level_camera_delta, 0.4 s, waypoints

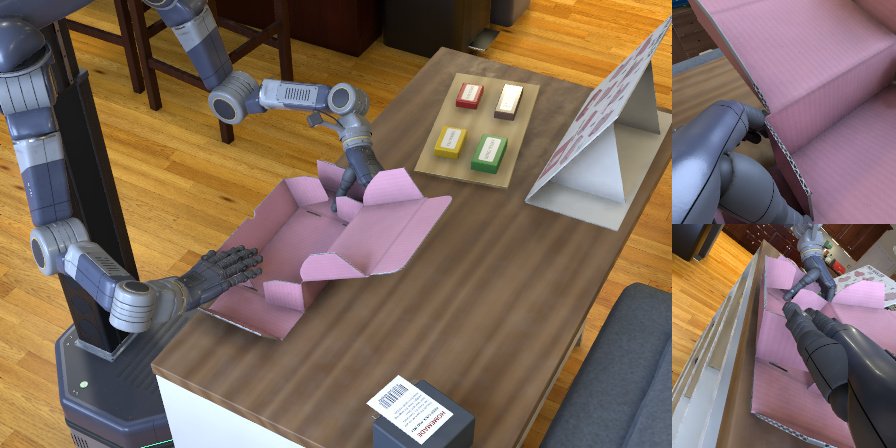R -268 1292 1210, 24 93 29, 60 -38 71, 29, tips 55 104 74, 27 144 97, 4 153 102, -18 145 98, -40 123 85. L -16 1294 1424, -26 85 -45, -62 21 76, 96, tips 17 13 123, 21 -97 126, 4 -106 125, -12 -106 122, -28 -105 102. Base. Camera 1320, -3 68 74, 100 4 0

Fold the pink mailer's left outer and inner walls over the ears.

R518505496500500500501t500500500m500499500r500500500 L495515498497501497490t490487502i501502501m500500500r500500500l500500501 B500500500
